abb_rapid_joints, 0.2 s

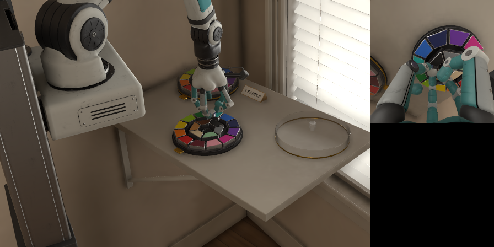R joints -32 52 111 1 17 -155, 454 246 64, 0 1 -100, -100 -9 0, 19, tips 0 -17 147, 26 -9 108, 10 15 148, -10 15 148, -25 -9 108. Torso joints 874. Base. Camera -103 -1139 956, 27 80 -53, 93 -37 -8
MoveAbsJ [-31.7,51.7,110.6,1.3,17.3,-154.9], vmax, fine, tool0;
g_MoveTo 19.2;
Set_thumb [0.0,-16.9,146.5];
Set_index [25.7,-8.6,108.2];
Set_middle [10.4,14.8,147.9];
Set_ring [-10.0,14.9,147.9];
Set_little [-25.5,-8.7,108.1];
Set_torso [874.2];
Set_base [0.0,0.0,0.0];

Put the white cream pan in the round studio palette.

MoveAbsJ [-30.6,50.9,115.9,1.6,12.9,-155.2], vmax, fine, tool0;
g_MoveTo 4.6;
Set_thumb [0.0,-3.1,138.7];
Set_index [26.0,-8.8,108.9];
Set_middle [6.3,5.2,143.1];
Set_ring [-5.1,4.2,142.2];
Set_little [-25.7,-8.4,108.8];
Set_base [-0.2,-0.1,0.0];
